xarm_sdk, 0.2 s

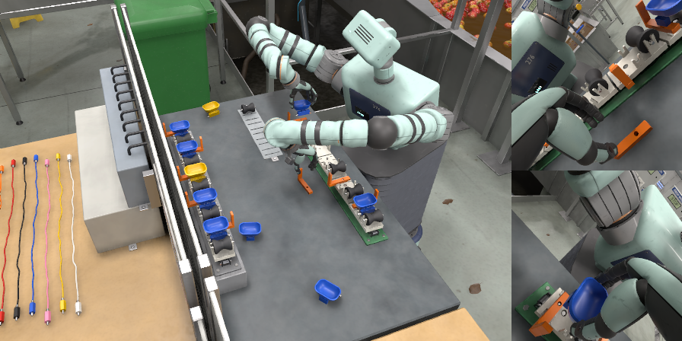R 314 -179 982, 1 -1 -100, -97 26 -1, 59, tips 13 6 105, 18 79 107, 3 76 105. L 490 44 924, 0 0 -100, 98 -20 0, 33, tips 12 -16 104, 17 -62 106, 3 -62 105. Base. Camera 1245 803 1904, -43 -59 -68, -79 61 -2
right.set_servo_cartesian([313.9, -179.1, 982.4, -179.4, -0.5, -105.0])
right.set_gripper_position(625)
right.move_thumb(12.8, 5.8, 104.6)
right.move_index(17.6, 79.4, 107.1)
right.move_middle(3.0, 76.0, 105.2)
left.set_servo_cartesian([489.7, 44.1, 924.5, -179.9, -0.1, 78.5])
left.set_gripper_position(351)
left.move_thumb(12.3, -16.3, 104.2)
left.move_index(17.2, -62.0, 105.6)
left.move_middle(3.4, -62.3, 105.3)
base.move(0.0, 0.0, 0.0)

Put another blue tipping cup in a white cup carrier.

right.set_servo_cartesian([306.7, -172.1, 957.9, -180.0, 0.1, -108.0])
right.set_gripper_position(467)
right.move_thumb(12.8, 23.8, 103.6)
right.move_index(17.4, 72.8, 108.4)
right.move_middle(4.1, 65.4, 103.6)
left.set_servo_cartesian([489.9, 44.0, 924.4, -179.9, -0.2, 78.5])
left.move_thumb(12.5, -16.3, 104.2)
left.move_index(17.2, -62.7, 105.6)
left.move_middle(3.4, -62.2, 105.3)
base.move(-0.1, 0.0, 0.0)
